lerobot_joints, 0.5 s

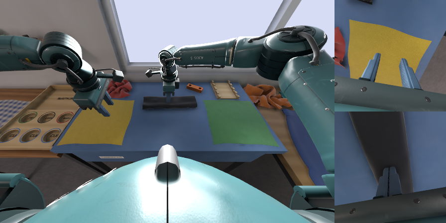R joints 101 7 -111 72 -74 75 -29, 518 -5 831, 1 0 -100, 100 0 1, 0. L joints 123 57 -116 127 -84 78 -24, 387 219 909, 17 1 -99, -99 1 -17, 40. Torso joints 284. Base. Head 0 49. Camera 107 0 1209, 66 0 -75, 0 -100 0
{"right_j1.pos": 100.6, "right_j2.pos": 7.5, "right_j3.pos": -110.7, "right_j4.pos": 72.2, "right_j5.pos": -74.2, "right_j6.pos": 74.7, "right_j7.pos": -29.4, "right_grip.pos": 0, "left_j1.pos": 122.7, "left_j2.pos": 57.1, "left_j3.pos": -115.6, "left_j4.pos": 127.1, "left_j5.pos": -83.8, "left_j6.pos": 78.2, "left_j7.pos": -23.7, "left_grip.pos": 36, "t1.pos": 284.4, "forward.pos": 0.0, "left.pos": 0.0, "turn_left.pos": 0.0, "pan.pos": 0.1, "tilt.pos": 48.8}

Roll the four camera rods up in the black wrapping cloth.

{"right_j1.pos": 101.6, "right_j2.pos": 9.2, "right_j3.pos": -111.0, "right_j4.pos": 78.7, "right_j5.pos": -74.9, "right_j6.pos": 73.5, "right_j7.pos": -25.0, "right_grip.pos": 5, "left_j1.pos": 122.7, "left_j2.pos": 57.1, "left_j3.pos": -115.6, "left_j4.pos": 127.1, "left_j5.pos": -83.8, "left_j6.pos": 78.2, "left_j7.pos": -23.7, "left_grip.pos": 36, "t1.pos": 284.2, "forward.pos": -0.2, "left.pos": 0.0, "turn_left.pos": 0.0, "pan.pos": 0.1, "tilt.pos": 48.8}
